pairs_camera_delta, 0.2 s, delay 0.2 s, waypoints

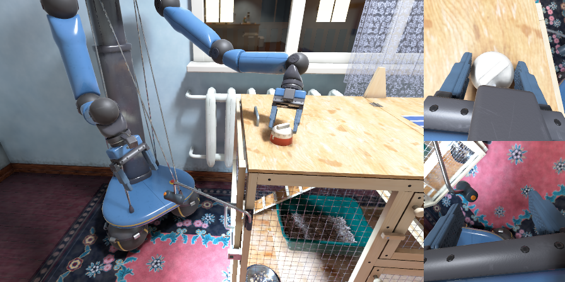R -220 110 722, 34 86 37, -55 50 -66, 94. L 228 -44 741, -26 95 -15, -92 -19 35, 64. Camera 1222, 0 -87 -48

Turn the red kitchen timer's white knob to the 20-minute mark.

R: position x=+1 y=+2 z=+0 rotation rx=+0.1 ry=-0.1 rz=+0.1 | L: position x=+0 y=+15 z=+9 rotation rx=+0.5 ry=-10.0 rz=-5.4 grip=-11
